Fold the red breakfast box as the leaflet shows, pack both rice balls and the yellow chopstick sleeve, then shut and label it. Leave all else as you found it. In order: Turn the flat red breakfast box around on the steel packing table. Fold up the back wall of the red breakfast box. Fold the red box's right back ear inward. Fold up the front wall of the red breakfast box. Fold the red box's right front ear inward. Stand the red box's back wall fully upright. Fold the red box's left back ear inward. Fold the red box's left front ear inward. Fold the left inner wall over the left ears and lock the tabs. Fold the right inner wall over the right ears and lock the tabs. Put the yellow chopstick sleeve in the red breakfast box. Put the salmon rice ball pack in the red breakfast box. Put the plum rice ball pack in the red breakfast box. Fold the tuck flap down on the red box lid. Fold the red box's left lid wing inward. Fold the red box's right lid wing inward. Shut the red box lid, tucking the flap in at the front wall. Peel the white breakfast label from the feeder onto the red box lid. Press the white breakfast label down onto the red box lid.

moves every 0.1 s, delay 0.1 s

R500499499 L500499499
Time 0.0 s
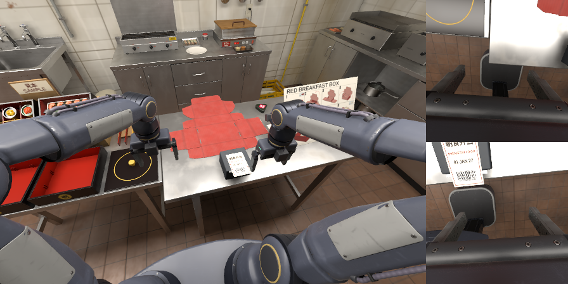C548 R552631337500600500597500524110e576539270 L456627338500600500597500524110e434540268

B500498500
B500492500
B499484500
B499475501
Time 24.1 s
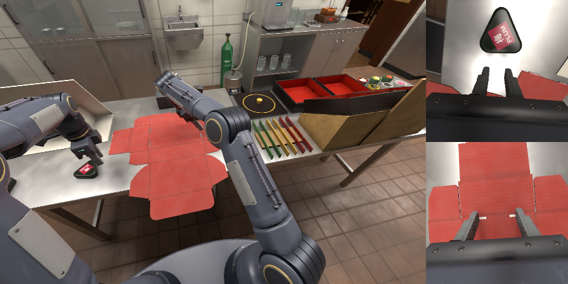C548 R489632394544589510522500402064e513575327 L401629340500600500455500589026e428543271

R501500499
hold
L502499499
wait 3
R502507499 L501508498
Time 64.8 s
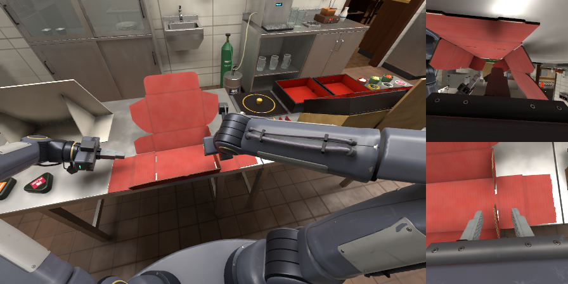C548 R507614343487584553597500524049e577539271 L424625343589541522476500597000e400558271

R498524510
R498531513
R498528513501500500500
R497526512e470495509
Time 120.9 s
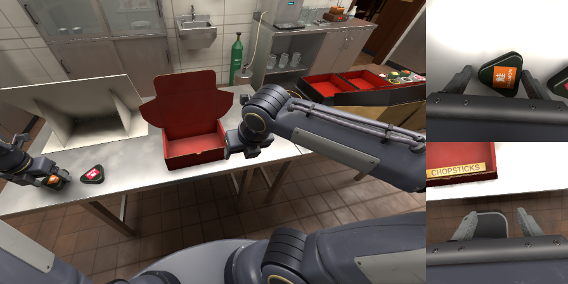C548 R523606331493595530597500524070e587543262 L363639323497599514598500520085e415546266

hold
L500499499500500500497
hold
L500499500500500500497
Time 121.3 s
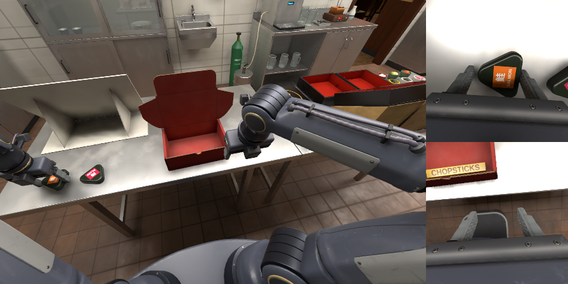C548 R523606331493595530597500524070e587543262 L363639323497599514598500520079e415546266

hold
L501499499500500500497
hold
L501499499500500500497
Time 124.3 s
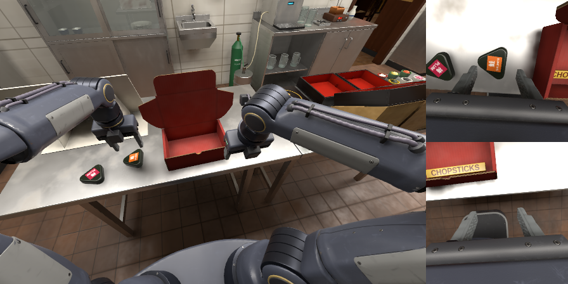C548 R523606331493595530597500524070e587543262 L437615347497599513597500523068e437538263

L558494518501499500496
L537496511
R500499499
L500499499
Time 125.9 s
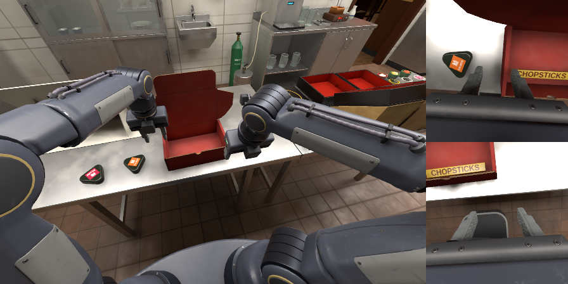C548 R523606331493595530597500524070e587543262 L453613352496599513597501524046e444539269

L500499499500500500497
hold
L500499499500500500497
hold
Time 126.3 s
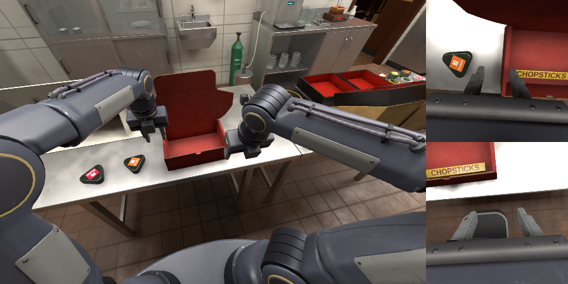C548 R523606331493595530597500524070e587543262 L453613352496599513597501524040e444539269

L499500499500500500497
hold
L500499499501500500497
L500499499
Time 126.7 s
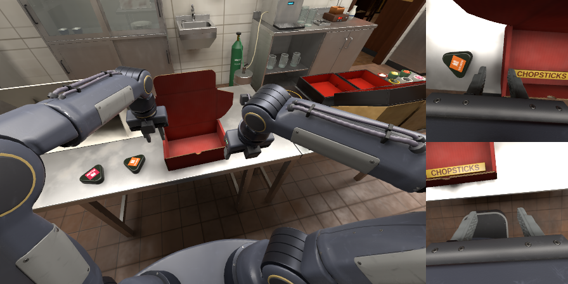C548 R523606331493595530597500524070e587543262 L453613352496599513597501524034e444539269

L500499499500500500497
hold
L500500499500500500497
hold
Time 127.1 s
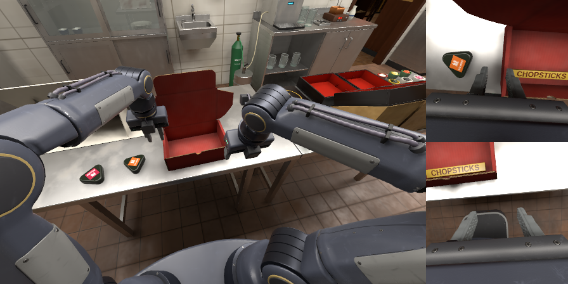C548 R523606331493595530597500524070e587543262 L453613352496599513597501524028e444539269

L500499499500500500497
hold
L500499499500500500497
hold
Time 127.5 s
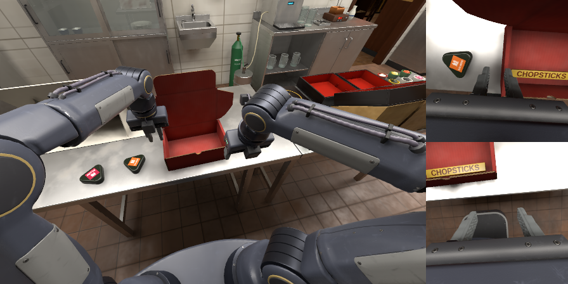C548 R523606331493595530597500524070e587543262 L453613352496599513597501524022e444539269

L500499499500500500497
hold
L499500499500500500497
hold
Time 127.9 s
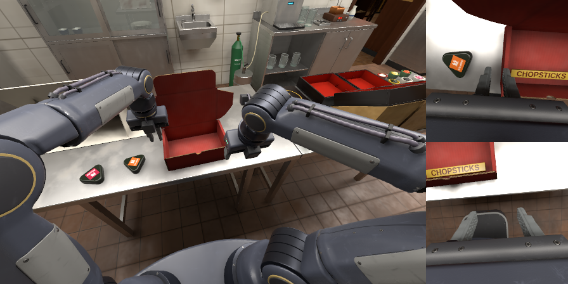C548 R523606331493595530597500524070e587543262 L453613352496599513597501524016e444539269

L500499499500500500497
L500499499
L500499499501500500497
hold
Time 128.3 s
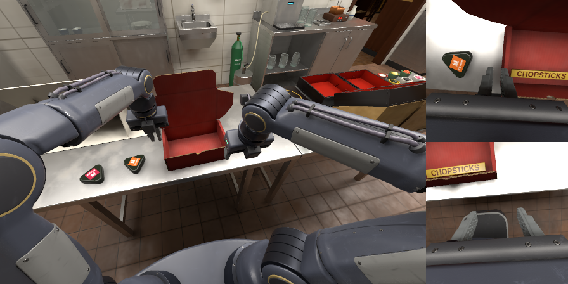C548 R523606331493595530597500524070e587543262 L453613352496599513597501524010e444539269

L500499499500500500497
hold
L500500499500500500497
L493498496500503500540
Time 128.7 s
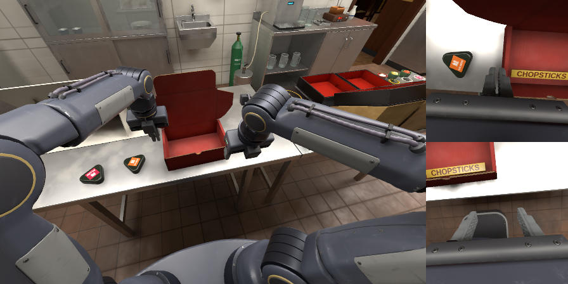C548 R523606331493595530597500524070e587543262 L453613352496599513597501524000e444539269

L475495490500510500540
L459496485500516499540
L453508482500518499540
L457521484500517500540
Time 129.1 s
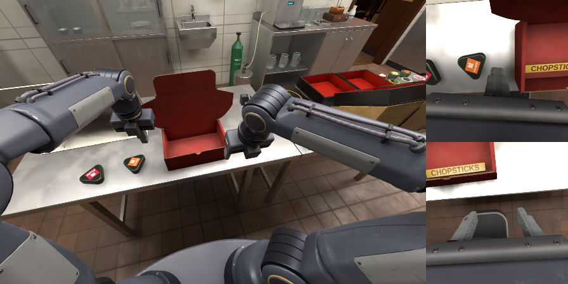C548 R523606331493595530597500524070e587543262 L440614348500599514600500505013e436538263

L462531486500515500540
L469530488501512500540
L483517492501507500540
L495504497500502500540
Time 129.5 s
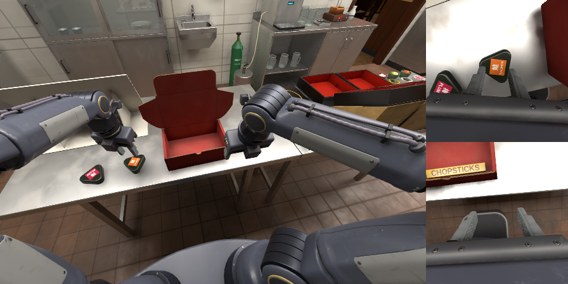C548 R523606331493595530597500524070e587543262 L428624343502599514599500488053e430539261

L500499499500500500540
L501499500500500501533
hold
L501499499500500500500
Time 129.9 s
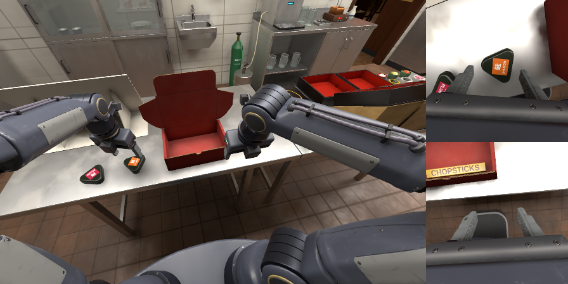C548 R523606331493595530597500524070e587543262 L428624343501599514599500488091e430539261

hold
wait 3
L499500499
hold
hold
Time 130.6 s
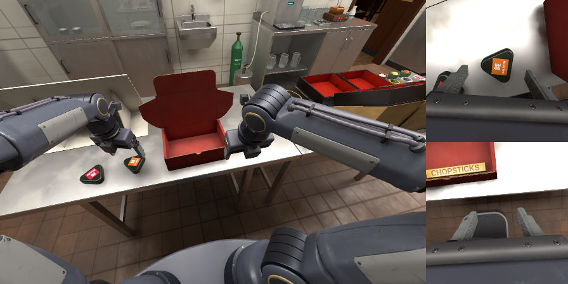C548 R523606331493595530597500524070e587543262 L427624343502599514599500488100e430539261

hold
L500510500500500500488
L500521500
L500528500
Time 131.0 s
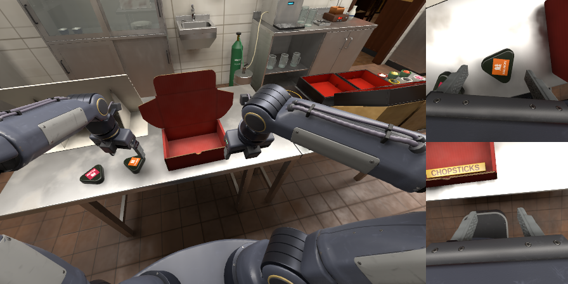C548 R523606331493595530597500524070e587543262 L427627343502599514599500488100e430540264

L500526501
L500522500
L500517500
L500509499
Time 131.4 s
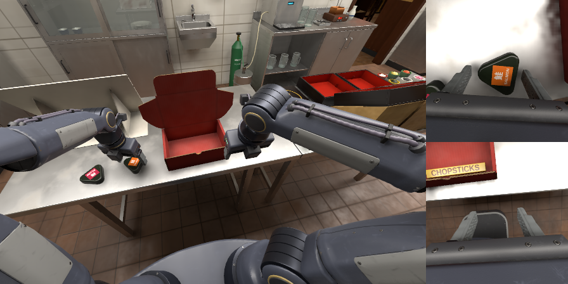C548 R523606331493595530597500524070e587543262 L427637344502599514599500488088e430541268

hold
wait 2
L500499499500500500497
L500499499500500500496
hold
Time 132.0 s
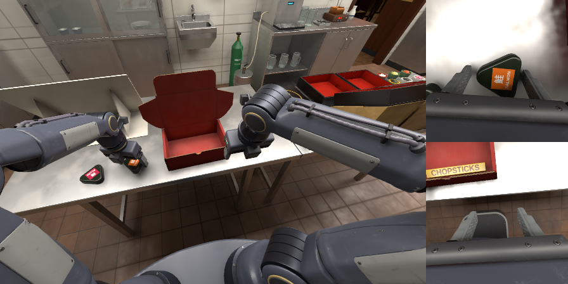C548 R523606331493595530597500524070e587543262 L427639344502599514599500488088e430541268

hold
L500499499500500500497
hold
L500499499500500500497
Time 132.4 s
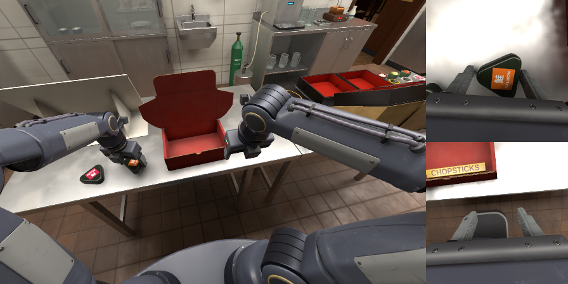C548 R523606331493595530597500524070e587543262 L427639344502599514599500488081e430541268

hold
L500499500500500500497
hold
L500500499500500500497
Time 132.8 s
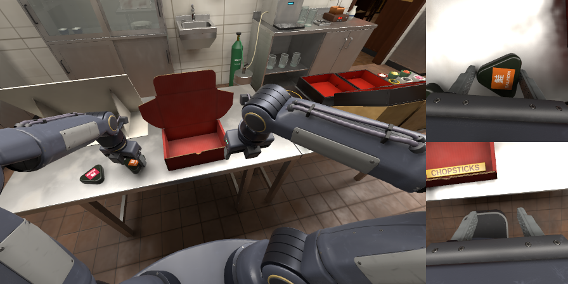C548 R523606331493595530597500524070e587543262 L427639344502599514599500488075e430541268

hold
L500499499501500500497
hold
L500499499500500500497
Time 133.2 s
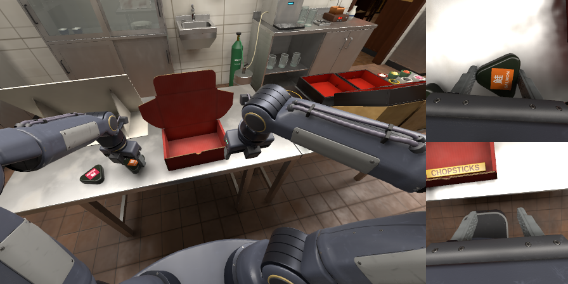C548 R523606331493595530597500524070e587543262 L427639344502599514599500488069e430541268

hold
hold
L500499499500500500496
L501499499500500500509
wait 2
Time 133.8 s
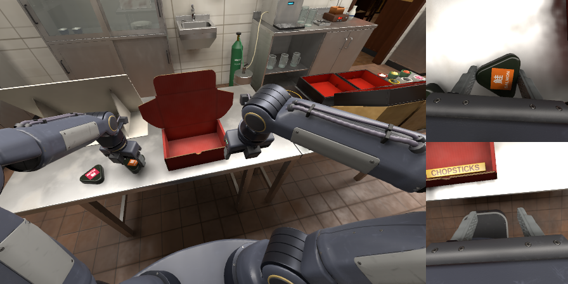C548 R523606331493595530597500524070e587543262 L427639344502599514599500488069e430541268

hold
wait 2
L500484500
L502469500
L510459503501498500500
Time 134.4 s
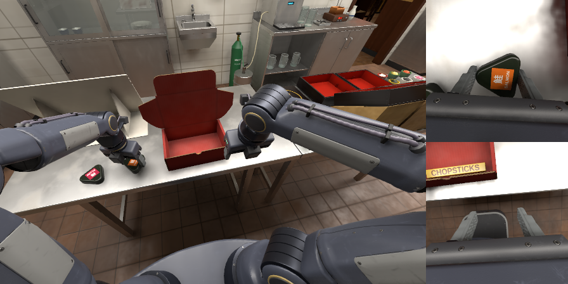C548 R523606330493595530597500524070e587543262 L427635344502599514599500488069e430540265

L519460507500495500500
L528462511500494500500
L533464512500493500500
L537467513500492500500
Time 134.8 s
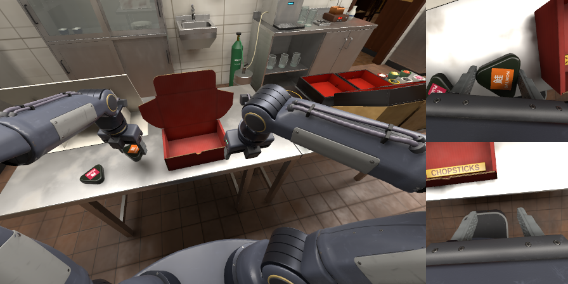C548 R523606331493595530597500524070e587543262 L436619347501599514600500494069e434539264

L538471513500492500500
L542477515500492500500e525501514
L544483515500492500500
L548490515500493500500
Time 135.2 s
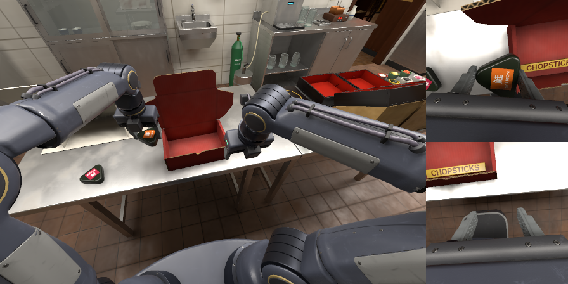C548 R523606331493595530597500524070e587543262 L452609354499599514600500506069e443539270

L548496515500493500500
L547502515500494500500
L548506515501494500500
L548509514501494500500
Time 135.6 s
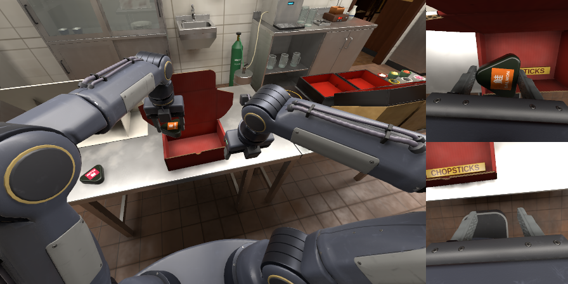C548 R523606331493595530597500524070e587543262 L471608360497599513599501516069e455543278

L546509514501494499500
L546511514500494499500
L542513514500495499500
L527518511501497500500
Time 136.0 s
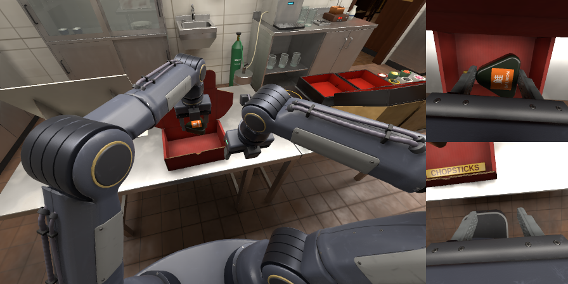C548 R523606330493595530597500524070e587543262 L490613366496599513597500524069e467550286

L512523507
L500529503
L498534500
L499537499
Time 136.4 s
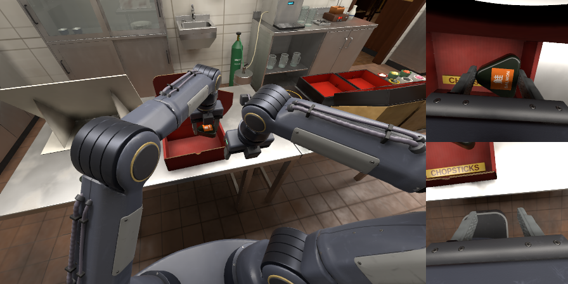C548 R523606330493595530597500524070e587543262 L495623370496599514597500526069e469553290

L499535499
L499527499
L499519499
L499508499
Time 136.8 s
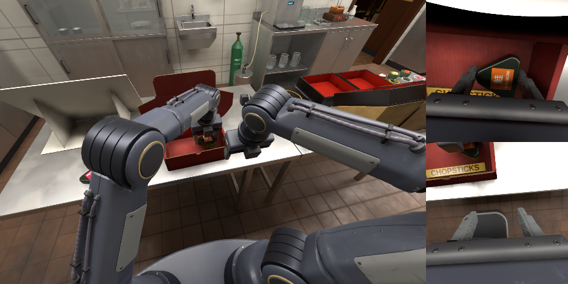C548 R523606330493595530597500524070e587543262 L495637370496599514597500526069e470555292

L499502499
hold
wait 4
L498498499
hold
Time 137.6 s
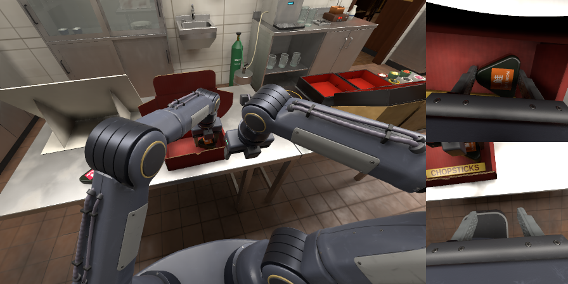C548 R523606330493595530597500524070e587543262 L495638370496599514597500526069e470555292

L499499499
hold
R499500501500498500500 L500499499500500500510
R497502510499486501500 L499499499500500500508
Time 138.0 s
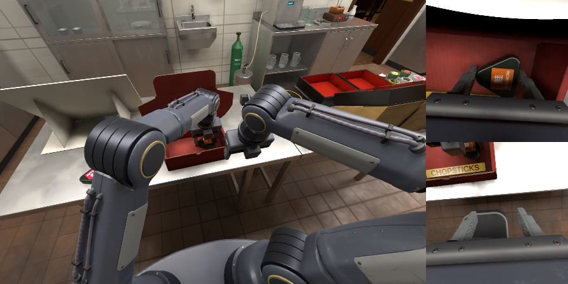C548 R523606330493595530597500524070e586543262 L495638370496599514597500526069e470555292

R496505521498472502500
R495507527497465502500
R495507528498464502500 L500497499
R495507528499463503500 L500482498
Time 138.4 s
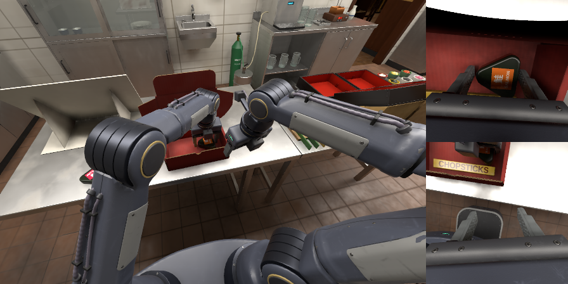C548 R521609339480596521581504558070e580540267 L495638370496599514597500526077e470555292

R496507528500463504500 L500464497
R496506528502463505500 L500450495
R495506528503463506500 L497446492500499500500
R496506528504463508500 L482455485500498500500
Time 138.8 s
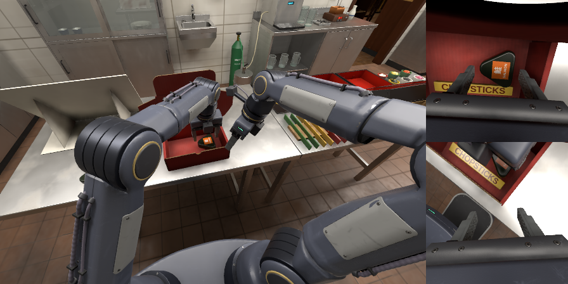C548 R520612351467594507542508590070e568538279 L495623369496599514597500526077e468552288

R495507528505464509500 L464467480500497500500
R495507527506464510500 L448482475499496500500
R494508525506466510500 L442491474499495500500
R494513517504476507500 L440497474500495500500e469484471
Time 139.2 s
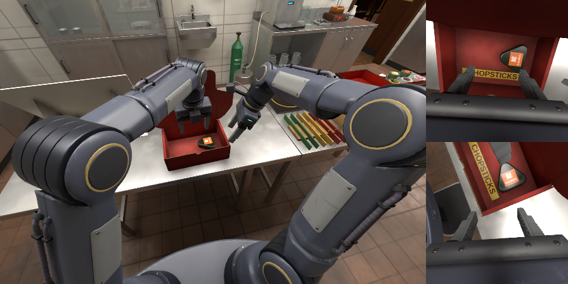C548 R518615363455589493492504600070e560541295 L480612360496599513595500530077e457543277

R492518508503486504500 L438498474500496500500e469486471
R494517501501494502500 L439501474500496500500
R498513499 L441504476500496500500
R500508499 L443507478500496501500
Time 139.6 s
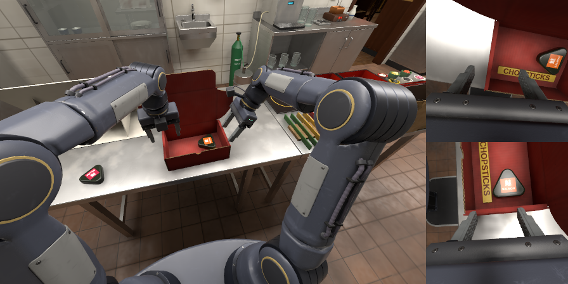C548 R516621367451586486473500596070e558544302 L456612350496599514593499536077e444538265

L445508479499496501500
L446509480499497500500
L446510480500497500500
L447511480500497500500
